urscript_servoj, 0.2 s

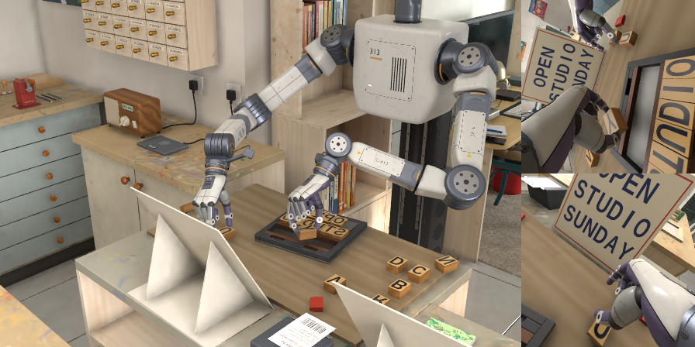R joints 46 31 -50 77 53 -52 21, 664 -138 69, -5 27 -96, 97 25 2, 33, tips 15 14 124, 15 80 125, 6 44 74, -10 40 66, -21 39 59. L joints 37 20 -61 107 7 -84 26, 530 39 79, 19 31 -93, -86 51 0, 25, tips 15 -20 124, 15 -74 125, 6 -45 63, -10 -42 56, -22 -42 51. Torso joints 825. Base. Camera 1596 930 825, -65 -65 -39, -70 72 -2
servoj([0.8014, 0.5343, -0.8670, 1.3383, 0.9317, -0.9051, 0.3740]) # right
rq_move(168) # right
set_thumb([0.015, 0.014, 0.124]) # right
set_index([0.015, 0.080, 0.125]) # right
set_middle([0.006, 0.044, 0.074]) # right
set_ring([-0.010, 0.040, 0.066]) # right
set_little([-0.021, 0.039, 0.059]) # right
servoj([0.6520, 0.3482, -1.0634, 1.8655, 0.1194, -1.4701, 0.4521]) # left
rq_move(190) # left
set_thumb([0.015, -0.020, 0.124]) # left
set_index([0.015, -0.074, 0.125]) # left
set_middle([0.006, -0.045, 0.063]) # left
set_ring([-0.010, -0.042, 0.056]) # left
set_little([-0.022, -0.042, 0.051]) # left
set_torso([0.825])
set_base([0.000, 0.000, 0.0000])

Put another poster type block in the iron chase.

servoj([0.8743, 0.5061, -0.8205, 1.0701, 1.2063, -0.8941, 0.0672]) # right
servoj([0.6869, 0.1267, -1.1160, 1.7025, -0.0416, -1.6997, 0.6887]) # left
rq_move(230) # left
set_thumb([0.016, -0.037, 0.120]) # left
set_index([0.017, -0.057, 0.121]) # left
set_middle([0.006, -0.044, 0.063]) # left
set_ring([-0.010, -0.043, 0.056]) # left
set_base([0.000, 0.000, -0.0002])
